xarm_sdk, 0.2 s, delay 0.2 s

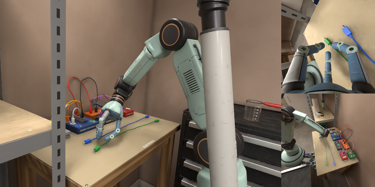R 371 87 46, -16 69 -71, 17 -69 -71, 23, tips 0 -19 146, 17 10 147, -17 9 147. Base. Camera -112 595 356, 53 -83 -19, -83 -55 8
arm.set_servo_cartesian([371.2, 87.1, 45.6, -135.1, -0.2, 13.3])
arm.set_gripper_position(136)
arm.move_thumb(0.0, -19.1, 146.4)
arm.move_index(16.9, 10.0, 146.7)
arm.move_middle(-16.8, 9.4, 146.7)
base.move(0.0, 0.0, 0.0)

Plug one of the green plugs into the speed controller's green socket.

arm.set_servo_cartesian([363.7, 112.1, 31.2, -134.9, 0.3, 13.9])
arm.set_gripper_position(140)
arm.move_thumb(0.0, -19.0, 146.5)
arm.move_index(16.9, 9.5, 146.5)
arm.move_middle(-16.8, 9.8, 146.4)
base.move(-0.1, 0.1, 0.0)
